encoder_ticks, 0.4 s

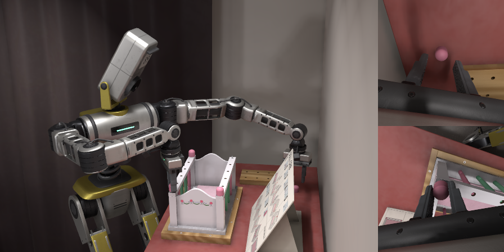R joints 94 7 -86 102 -85 93 24, 339 51 195, 0 0 -100, -95 31 0, 26. L joints 85 75 -107 50 104 -73 -91, 383 646 62, 0 -1 -100, -89 -45 0, 46. Torso joints 370. Base. Camera 1654 -784 951, -78 54 -32, 58 81 -3
3117,2125,1066,3212,1076,3106,2316,26,3020,2900,831,2614,3227,1215,1018,46,370,0,0,2048

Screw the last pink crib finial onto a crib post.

3116,2125,1065,3211,1074,3105,2315,0,3003,2890,833,2593,3240,1228,1011,46,370,0,0,2048
